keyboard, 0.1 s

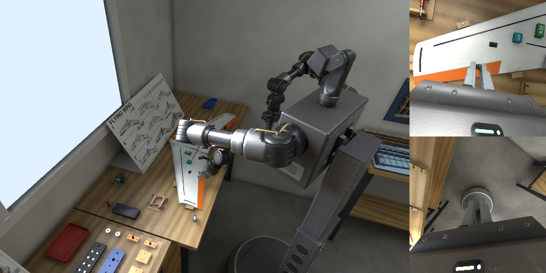R 433 946 1289, 0 100 0, 92 0 39, 12. L 23 1040 975, -50 84 21, 38 -1 92, 11. Base. Camera 1116, 3 62 78, 100 -4 0

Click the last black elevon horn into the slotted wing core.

L> d3 f11 w3 q1 x11
